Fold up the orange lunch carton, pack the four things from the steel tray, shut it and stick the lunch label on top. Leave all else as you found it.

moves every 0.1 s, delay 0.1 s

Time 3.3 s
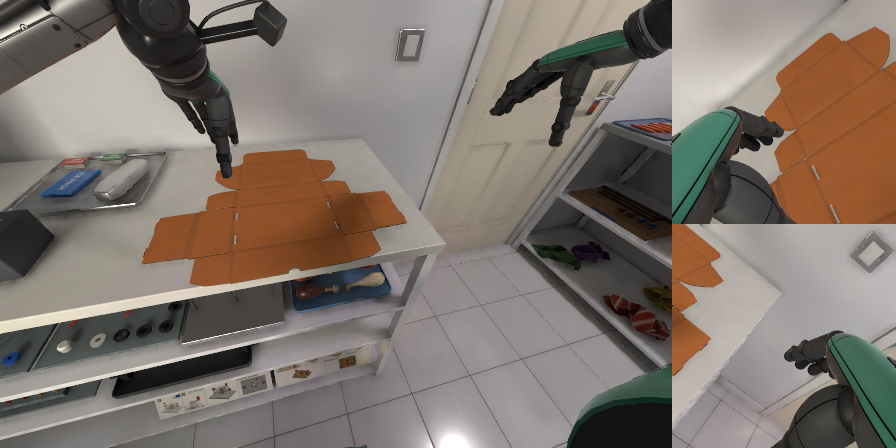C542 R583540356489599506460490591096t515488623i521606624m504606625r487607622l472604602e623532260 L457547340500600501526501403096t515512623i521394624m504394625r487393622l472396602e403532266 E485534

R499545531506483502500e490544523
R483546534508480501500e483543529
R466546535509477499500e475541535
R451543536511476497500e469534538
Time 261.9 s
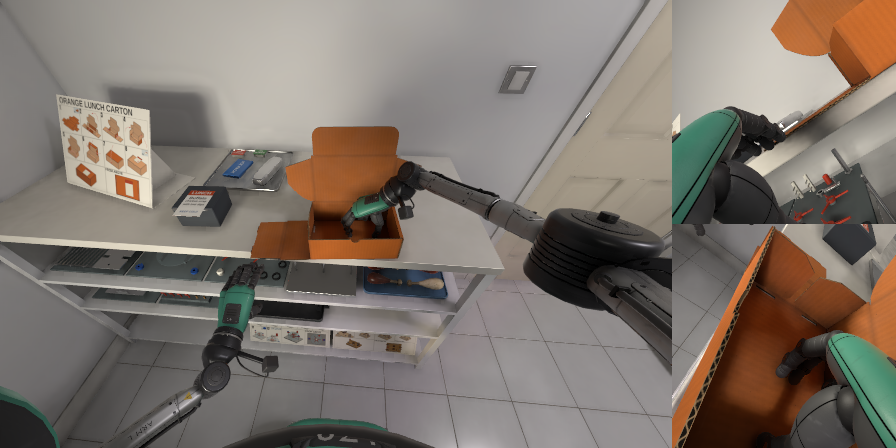C545 R519629366500600500401500516055t514513624i523582625m506583625r490541564l479539558e574559292 L448643331504557582497582443090t515506625i521401626m504401625r488400622l472400605e401594221 E503543

R503509492 L499524532512499499500
R503509492 L500514531507499499500
L500506515
hold
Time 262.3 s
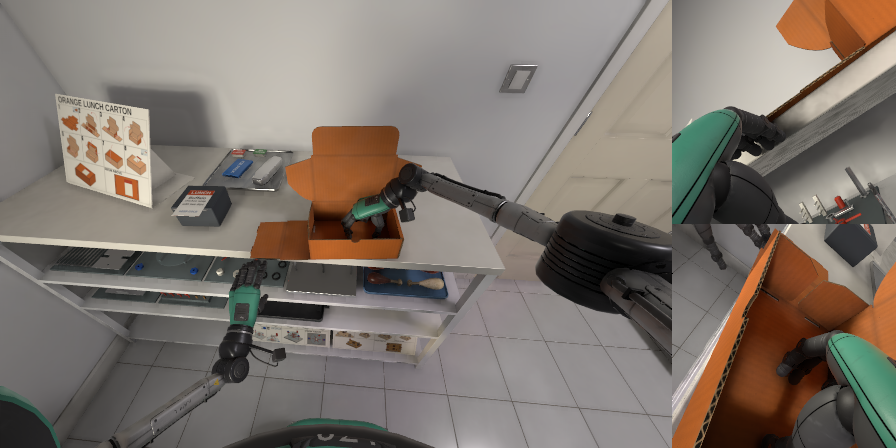C545 R519629365500600501401500516055t510514624i523584625m506583625r490541564l479539558e577559291 L448650341504546589498589454090t515506625i521401626m504401625r488400622l472400605e408599230 E503543

hold
hold
L500500501
L500497501
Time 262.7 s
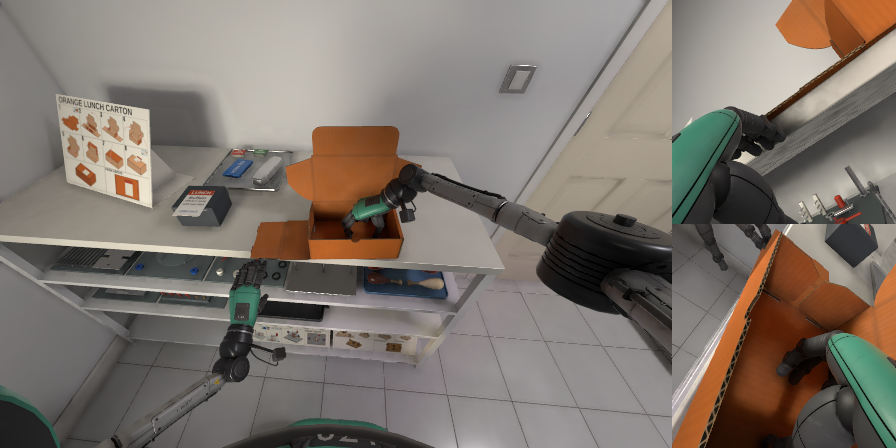C545 R519629365500600501401500516055t510514624i523584625m506583625r490541564l479539558e577559291 L448650341504547588499588453090t515506625i521401626m504401625r488400622l472400605e408599231 E503543

R502510497 L500485502
L500472503498500500500
L502463504493500500500
L505459507489500501500
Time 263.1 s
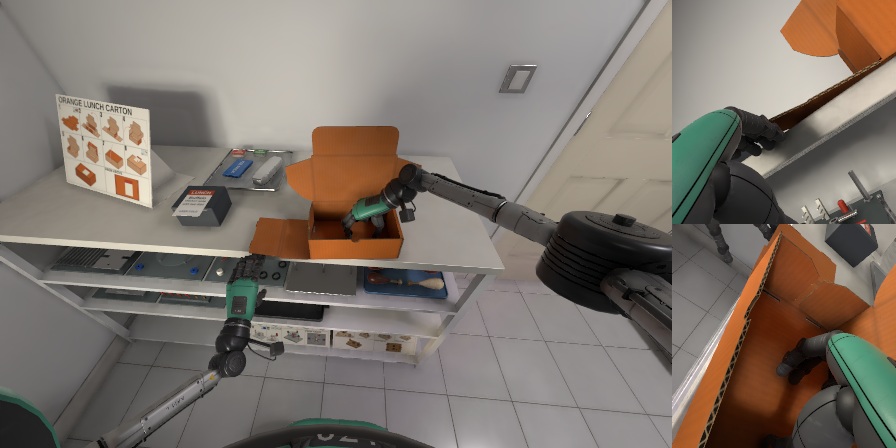C545 R519629365500600501401500516055t510514624i523584625m506583625r490541564l479539558e577559291 L448640342503551586499586449090t515506625i521401626m504401625r488400622l472400605e404596227 E503543

L511459512487500501500
L516461516487500501500
L516466513489501501500
L513472507492502500500
